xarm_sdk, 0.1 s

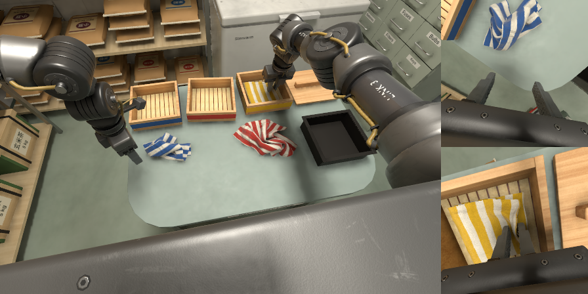R 710 -346 39, 14 0 -99, 0 -100 0, 15. L 441 191 151, 0 0 -100, -91 -42 0, 70. Camera 115 -12 673, 48 -9 -87, -18 -98 0
right.set_servo_cartesian([709.7, -345.7, 38.9, 179.9, -8.2, -0.1])
right.set_gripper_position(118)
left.set_servo_cartesian([440.5, 190.8, 150.9, -179.8, -0.2, -65.1])
left.set_gripper_position(538)

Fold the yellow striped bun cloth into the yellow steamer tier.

right.set_servo_cartesian([710.2, -349.8, 37.6, 179.9, -8.2, -0.1])
right.set_gripper_position(171)
